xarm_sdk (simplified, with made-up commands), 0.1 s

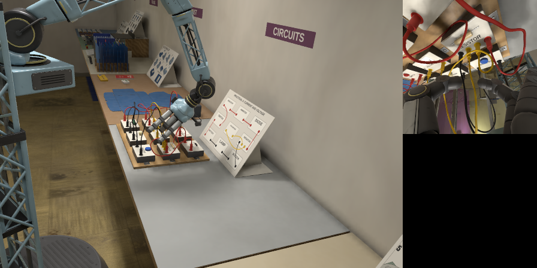R 536 -205 133, -33 54 -78, -90 -43 8, 30, tips 0 -28 158, 30 123 159, 0 26 160, -30 124 157. Base. Camera -431 -1201 712, 72 58 -39, 65 -75 8
arm.set_servo_cartesian([536.5, -204.8, 133.1, 174.3, 38.4, -67.9])
arm.set_gripper_position(168)
arm.move_thumb(0.0, -27.6, 157.6)
arm.move_index(30.3, 122.5, 159.0)
arm.move_middle(0.0, 25.8, 160.0)
arm.move_ring(-30.3, 124.5, 156.8)
base.move(0.0, 0.0, 0.0)

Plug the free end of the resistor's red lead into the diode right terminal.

arm.set_servo_cartesian([536.7, -204.9, 129.9, 174.5, 37.7, -68.2])
arm.set_gripper_position(150)
arm.move_thumb(0.0, -25.6, 157.6)
arm.move_index(30.3, 124.8, 157.1)
arm.move_middle(0.0, 22.8, 160.1)
arm.move_ring(-30.3, 124.4, 157.2)
